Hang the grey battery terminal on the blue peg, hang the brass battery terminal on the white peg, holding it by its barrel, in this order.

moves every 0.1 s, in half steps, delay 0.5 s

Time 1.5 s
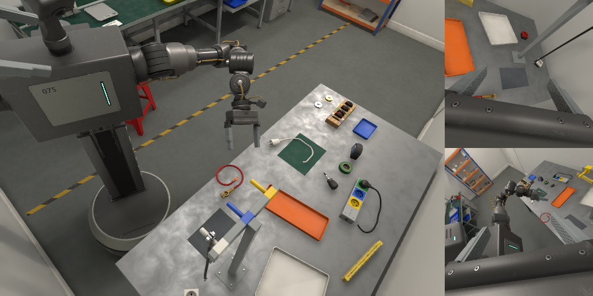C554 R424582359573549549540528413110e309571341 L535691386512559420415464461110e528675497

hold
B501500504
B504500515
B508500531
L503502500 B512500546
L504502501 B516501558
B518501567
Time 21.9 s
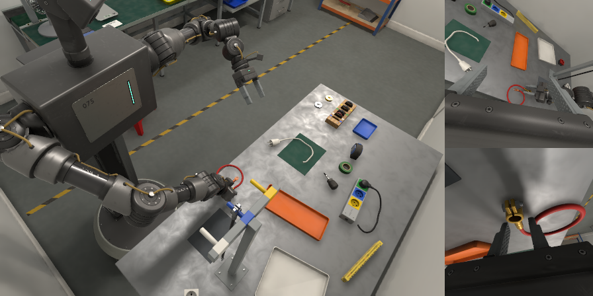C554 R533772388545582536437500578034e460685328 L550691447549559436445464425110e491675541

hold
hold
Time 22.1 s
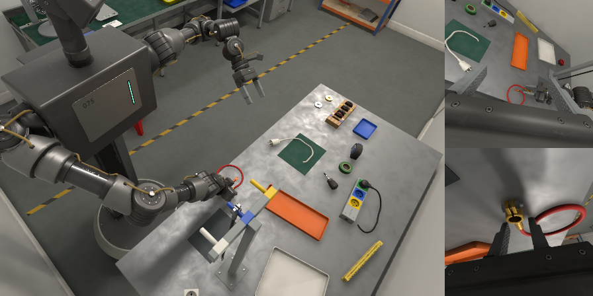C554 R533772388545582536438500578034e460685328 L550691447549559436445464425110e491675541

hold
R500484500
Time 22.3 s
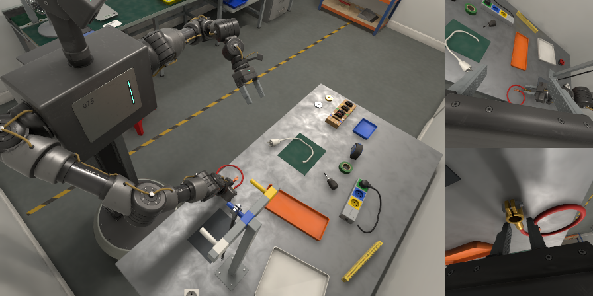C554 R533772388545582536437500578014e460685328 L550691447549559436445464425110e491675541

R500462500
R501436498
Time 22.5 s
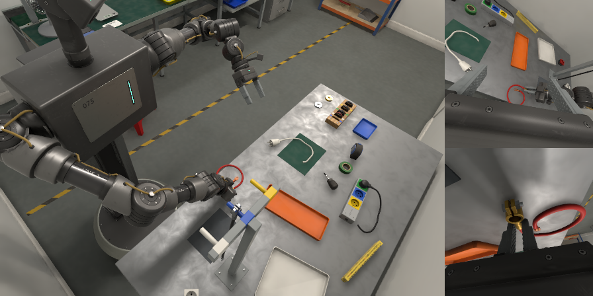C554 R533772388545582536437500578012e460685328 L550691447549559436445464425110e491675541

R498418496498496499500
R494404488491488495500e514426467
R489398478484480492500e513408465
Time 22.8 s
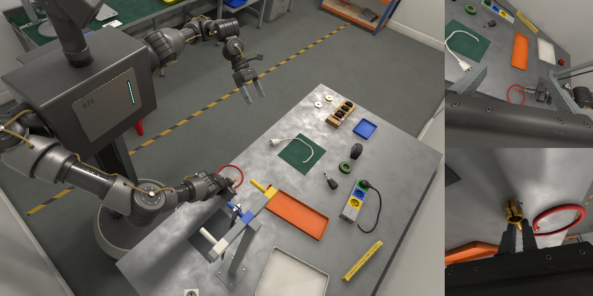C554 R533771388545582536437500578012e460684328 L550691447549559436445464425110e491675541

R485396465473470489500e509392464
R481398456465462487500e506384471
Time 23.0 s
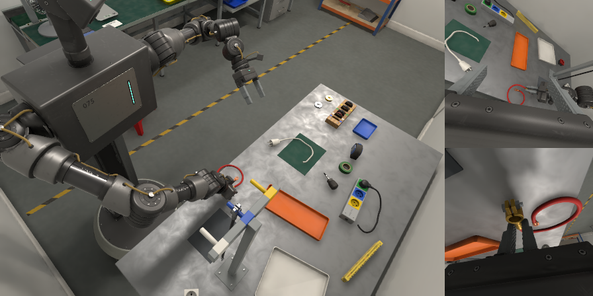C554 R533765388545582536438500578012e460680325 L550691447549559436445464425110e491675541

R479396450460460486500
R478400448457460486500
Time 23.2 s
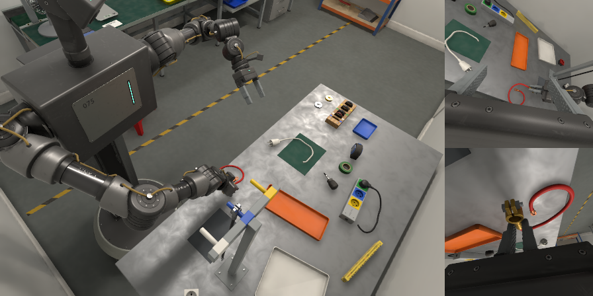C554 R533755387545582535435503576012e462673321 L550691447549559436445464425110e491675541

R478398448455460486500
R476400447452462486500e486378504
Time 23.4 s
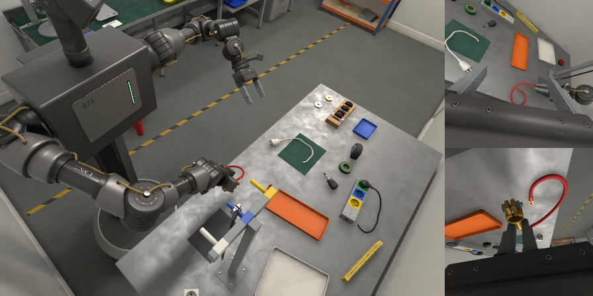C554 R531745384545583532428512568012e463663317 L550691447549559436445464425110e491675541

R474400443450464488500e478374508
R471402438449464490500
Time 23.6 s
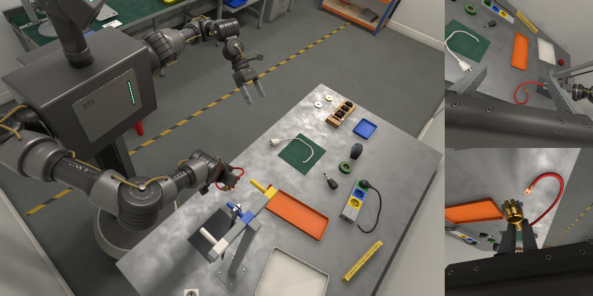C554 R529734378545585526420525555012e463650315 L551691447549559436445464425110e491675541

R468408435451466491500
R467408429448468491500
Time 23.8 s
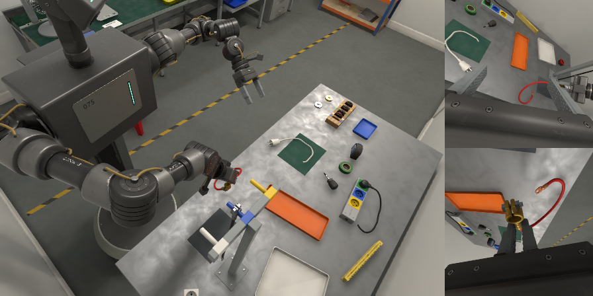C554 R527724373547586519415537538012e462638314 L550691447549559436445464425110e491675541

R465414423448470494500
R462418417447472495500e451410509
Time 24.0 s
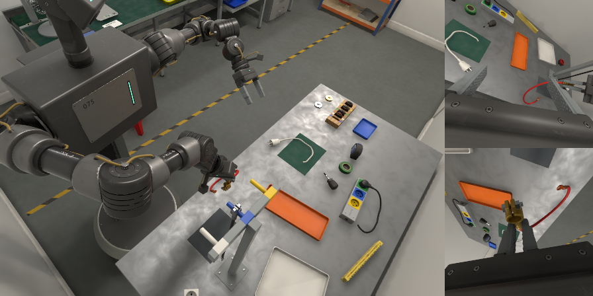C554 R524713367549587510414547519012e460625314 L550691447549559436445464425110e491675541

R459426415447474498500e450418508
R457430411447476498500e449428505
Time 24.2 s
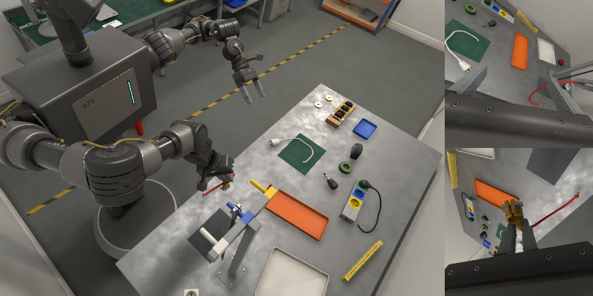C554 R521703361551586501414551500012e456614315 L550691447549559436445464425110e491675541

R455436407448478501500e449438502
R455440404448480504500e450446501
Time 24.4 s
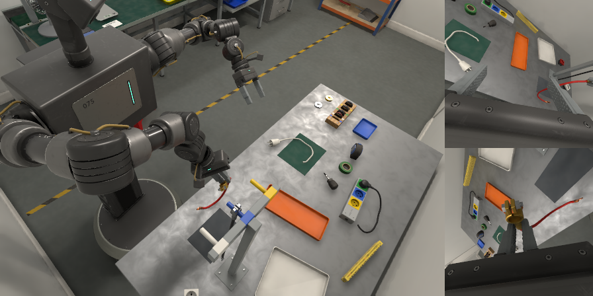C554 R517694353554584490417552480012e451605315 L550691447549559436445464425110e491675541

R456442402448480507500e453454498
R458442399448482507500e454460493
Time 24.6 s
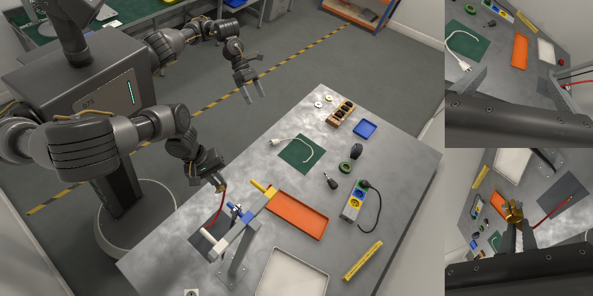C554 R513687344557580480420547463012e446596316 L550691447549559436445464425110e491675541

R463448403452486505500e458470492
R468454412458490504500e463478488
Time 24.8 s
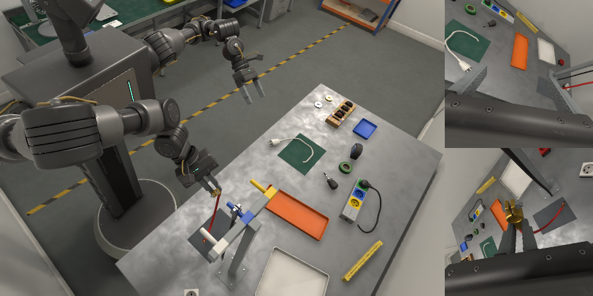C554 R508680335559575471424539448012e441589316 L550691447549559436445464425110e491675541

R479464431468494505500e473486489
R488476454479496504500e485492493
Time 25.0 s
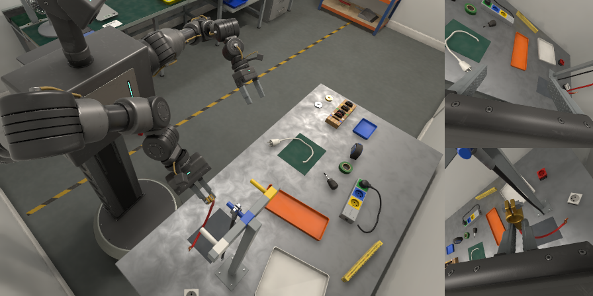C554 R504674325560570461428527437012e435584315 L550691447549559436445464425110e491675541

R493488477489498501500e494496498
Re499498502
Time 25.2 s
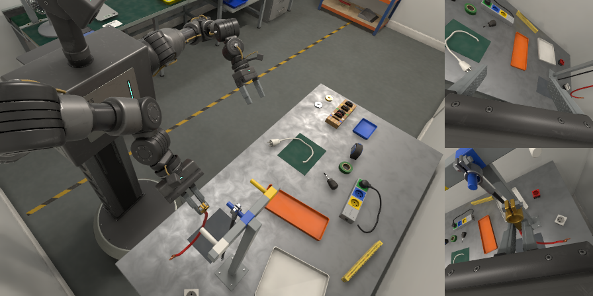C554 R500669314561564453431514429012e431581314 L550691447549559436445464425110e491675541

hold
hold
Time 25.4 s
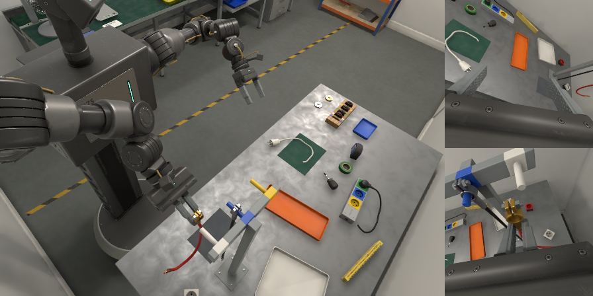C554 R497665307561559447433504426012e427580312 L550691447549559436445464425110e491675541

hold
hold
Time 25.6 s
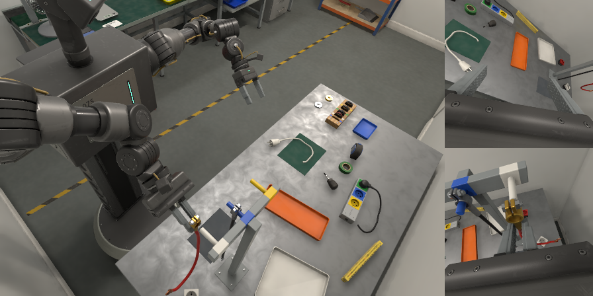C554 R497663304561557445433500425012e427579312 L550691447549559436445464425110e491675541

hold
hold
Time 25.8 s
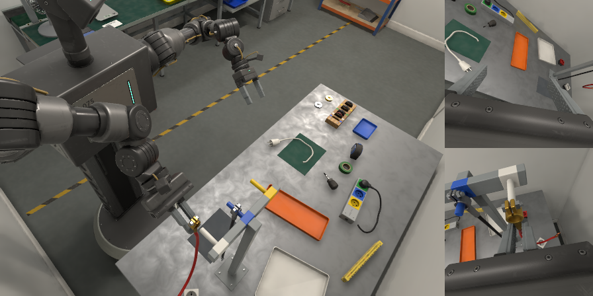C554 R497663304561557445433500425012e427579312 L550691447549559436445464425110e491675541

hold
hold
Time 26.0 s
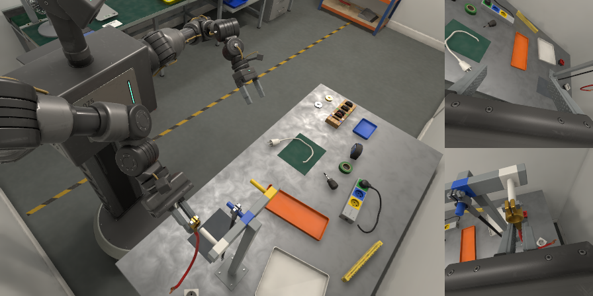C554 R497663304561557445433500425012e427579312 L550691447549559436445464425110e491675541

hold
hold
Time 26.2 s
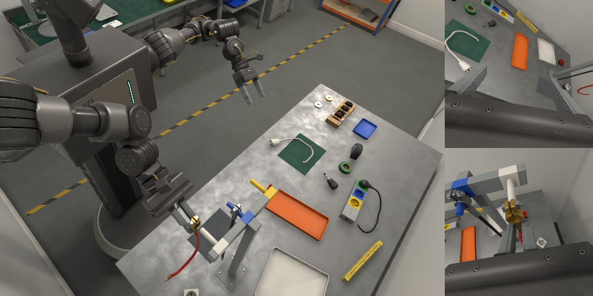C554 R497663304561557445433500425012e427579312 L550691447549559436445464425110e491675541

hold
hold
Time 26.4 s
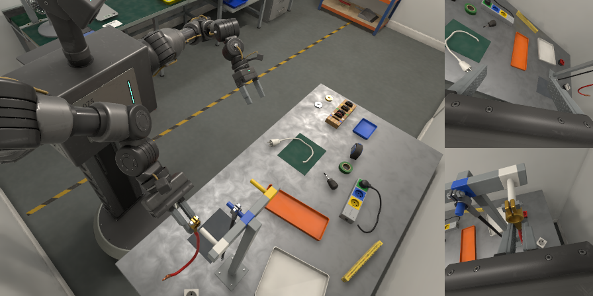C554 R497663304561557445433500426012e427579312 L550691447549559436445464425110e491675541

hold
hold
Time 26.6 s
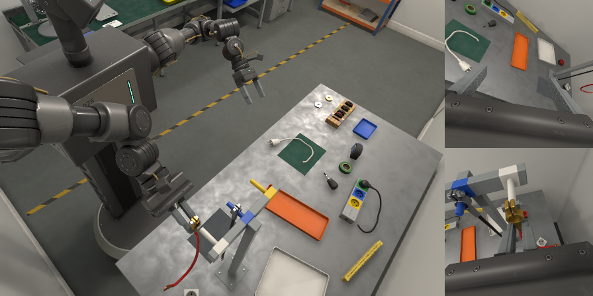C554 R497663304561557445433500426012e427579312 L550691447549559436445464425110e491675541

hold
hold
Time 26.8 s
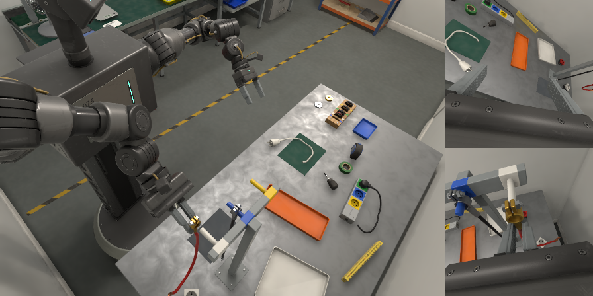C554 R497663304561557445433500425012e427579312 L550691447549559436445464425110e491675541

hold
hold
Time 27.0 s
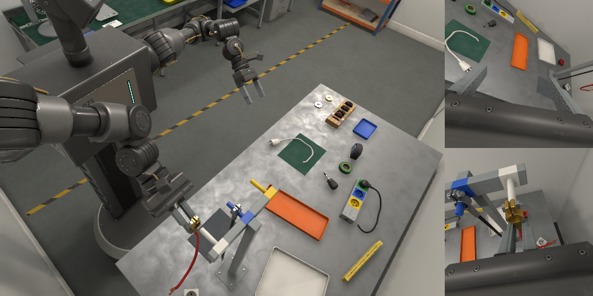C554 R497663304561557445433500425012e427579312 L550691447549559436445464425110e491675541

hold
hold
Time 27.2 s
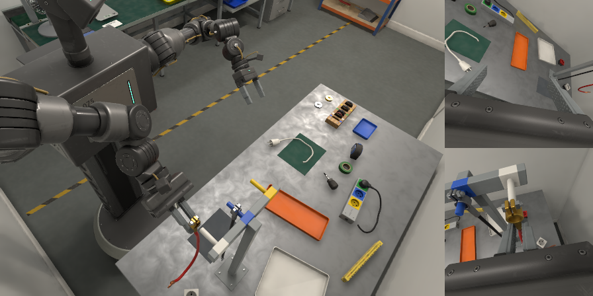C554 R497663304561557445433500425012e427579312 L550691447549559436445464425110e491675541

R501498498
R507498495
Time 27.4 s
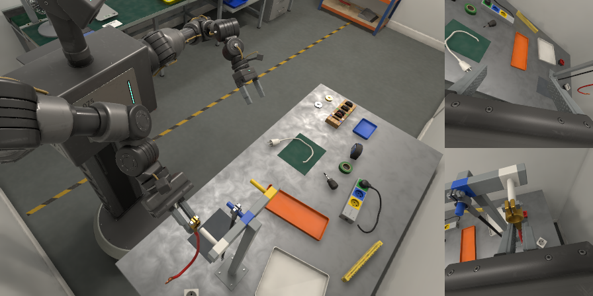C554 R497663304561557445433500425012e427579312 L550691447549559436445464425110e491675541

R514498489
R518500484
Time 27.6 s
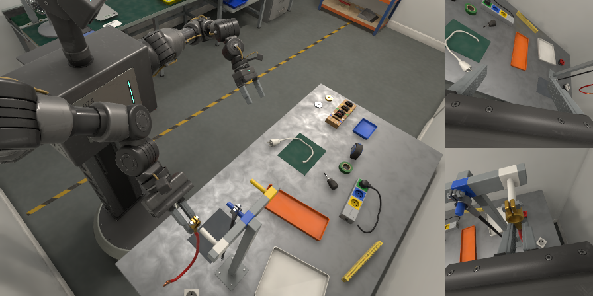C554 R497663304561557445433500426012e427579312 L550691447549559436445464425110e491675541

R517500483
R517498483
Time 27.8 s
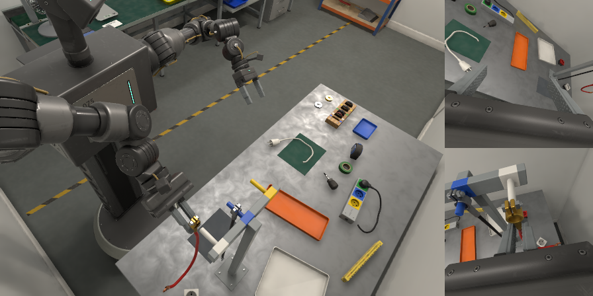C554 R497663304561557445433500425012e427579312 L550691447549559436445464425110e491675541

R517498483
R517498483
